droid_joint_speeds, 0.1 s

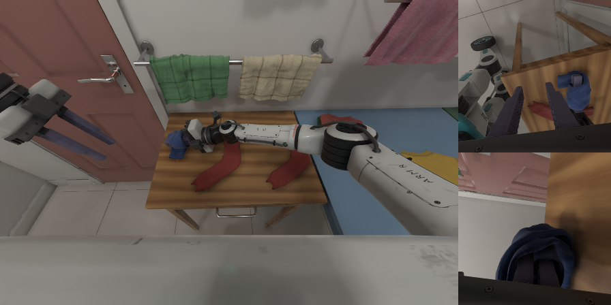R joints 66 5 -100 64 -26 16 3, 505 232 859, 13 92 -38, -5 -37 -93, 4. L joints 104 84 -99 109 113 -85 110, 382 340 991, 1 -38 -93, 100 -7 4, 40. Torso joints 371. Base. Head 0 56. Camera 141 0 1328, 56 0 -83, 0 -100 0

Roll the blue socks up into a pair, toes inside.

[-0.02, -0.04, 0.04, -0.12, 0.00, 0.09, -0.03, 1.00, 0.00, 0.00, 0.00, 0.00, 0.00, 0.00, 0.00, 0.69, 0.000, 0.000, 0.000, 0.00, 0.00, 0.00]
